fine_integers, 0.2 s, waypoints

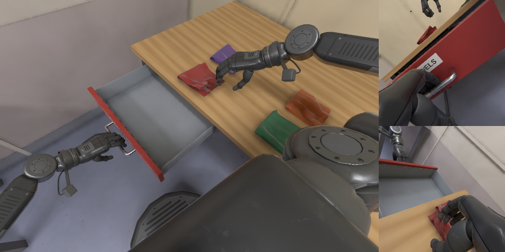R 349 -400 881, 14 12 -98, 75 64 18, 41, tips 14 19 124, 21 75 125, 4 75 126, -13 76 122, -28 78 109. L 433 30 672, 6 -41 -91, -12 90 -42, 56, tips 15 -11 124, 21 -82 126, 4 -82 125, -13 -83 122, -27 -85 109. Base. Head -34 54. Camera 109 -43 1282, 38 -33 -87, -56 -83 7
34890,-39984,88146,12817,27757,2515,4112,1448,1894,12425,2098,7472,12536,368,7541,12557,-1293,7600,12163,-2788,7786,10932,43276,3021,67237,-2023,30311,-6620,5633,1463,-1096,12436,2075,-8243,12567,415,-8216,12511,-1293,-8257,12192,-2743,-8458,10886,0,0,0,-6002,9502

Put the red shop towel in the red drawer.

34891,-39982,88146,12819,27759,2512,4102,1462,1906,12427,2093,7391,12532,372,7500,12552,-1288,7524,12163,-2778,7723,10930,43258,3809,67183,-2109,30299,-6630,5634,1470,-1091,12437,2043,-8162,12569,418,-8234,12514,-1289,-8186,12195,-2709,-8018,10956,-2,0,2,-5995,9501
